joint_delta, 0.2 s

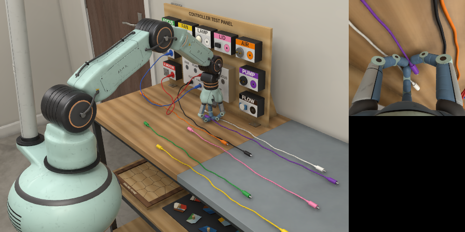R joints -9 58 64 -1 50 -106, 619 106 -1, 1 0 -100, -43 90 0, 10, tips 0 -5 132, 15 8 132, -15 9 132. Torso joints 290. Base. Camera -428 -1063 828, 53 72 -45, 79 -62 -7

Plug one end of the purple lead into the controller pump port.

R500502499501501500499t500503500i500501501m499500500 B500500500
